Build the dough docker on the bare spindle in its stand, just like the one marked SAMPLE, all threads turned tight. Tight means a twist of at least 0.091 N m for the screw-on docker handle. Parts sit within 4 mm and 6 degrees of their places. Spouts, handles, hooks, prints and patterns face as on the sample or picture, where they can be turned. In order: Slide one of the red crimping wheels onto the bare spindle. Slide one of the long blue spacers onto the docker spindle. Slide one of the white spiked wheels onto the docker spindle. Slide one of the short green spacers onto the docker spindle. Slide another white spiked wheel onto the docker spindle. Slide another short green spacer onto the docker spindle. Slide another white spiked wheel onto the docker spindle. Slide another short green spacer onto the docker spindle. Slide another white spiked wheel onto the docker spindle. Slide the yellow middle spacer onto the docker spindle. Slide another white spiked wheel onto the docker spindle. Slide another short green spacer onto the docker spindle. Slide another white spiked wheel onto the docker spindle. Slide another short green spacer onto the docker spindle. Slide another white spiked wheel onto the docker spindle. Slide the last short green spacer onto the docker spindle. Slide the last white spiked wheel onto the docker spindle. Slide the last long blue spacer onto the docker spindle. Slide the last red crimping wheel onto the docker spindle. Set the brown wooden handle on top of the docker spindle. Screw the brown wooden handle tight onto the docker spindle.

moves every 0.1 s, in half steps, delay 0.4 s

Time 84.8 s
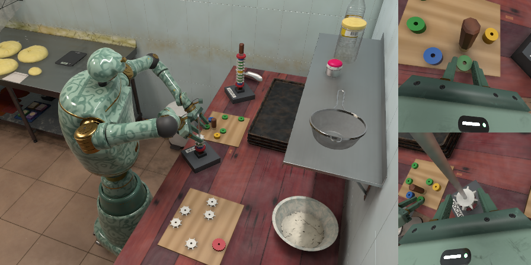C542 R491792568570571507510500401064e458716503 L500825633564571471459500409033e421747691

R488488496 L497480498
R475476487 L492458497500502500500
R461472468500502500500 L480434494500506500500
R453476448500506500500 L466418489500510500500
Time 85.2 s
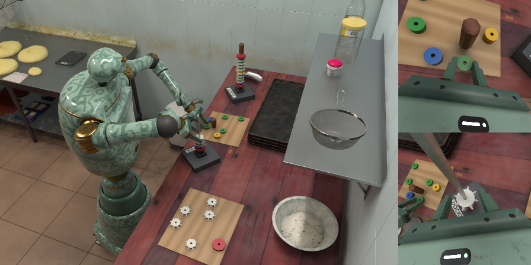C542 R491792569571571507510500401064e458716504 L500825633564571471459500409033e421747691

R455492428500506500500 L446412480498516499500
R464508412500508500500 L430412471497522501500
R477522404500508500500 L432412458496528502500
R489530403499510502500 L449410448494530501500
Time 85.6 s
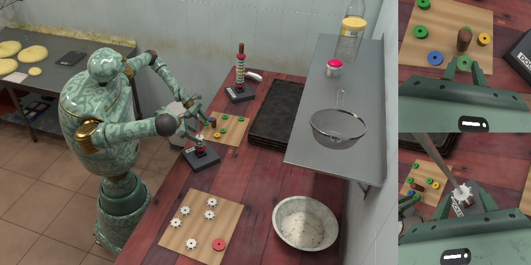C542 R485788564571570507510500400064e458712501 L497816632563571469456500410033e419743693

R498536404499510502500 L485408441494526501500
R504538406500508500500e482530417 L519408438496520502500
R506540407500508500500e471560395 L535408435496512502500
R509540406500508500500e454584380 L538408434497506501500
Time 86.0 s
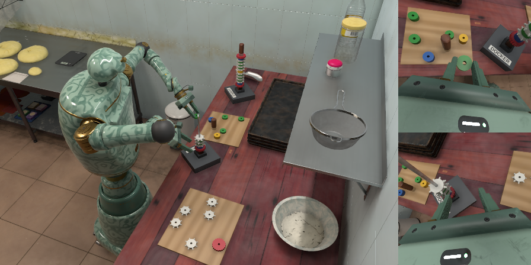C542 R478790547571570504505500400064e456710490 L484797625557571458443498418033e410732698

R505538404498508499500e438586382 L531408431497502501500
R503534405498508499500e429566395 L520406429497498501500
R496530405500510500500e423550408 L510408426497494501500
R489528403500510500500e414540414 L503412422497492501500e580472458
